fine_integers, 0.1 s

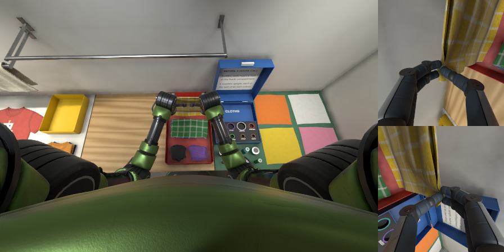R 558 -89 256, 79 0 -62, 62 0 79, 0, tips 0 -5 142, 12 7 145, -12 7 145. L 557 99 256, 79 1 -61, -61 0 -79, 0, tips 0 7 142, 12 -7 144, -12 -9 145. Base. Head 0 69. Camera 88 0 1015, 36 0 -93, 0 -100 0
55761,-8923,25633,16752,16813,8166,0,0,-539,14206,1151,724,14491,-1152,749,14496,55665,9873,25584,-16828,16693,-8165,0,0,680,14154,1151,-706,14412,-1152,-936,14496,0,0,0,5,11990

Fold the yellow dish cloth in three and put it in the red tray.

57968,-8920,24096,16748,16826,8163,0,0,555,13669,1151,-279,14059,-1151,-323,14002,57900,9934,24114,-16833,16692,-8164,39,0,-334,13667,1151,108,14035,-1152,152,14002,2,1,-1,25,11971
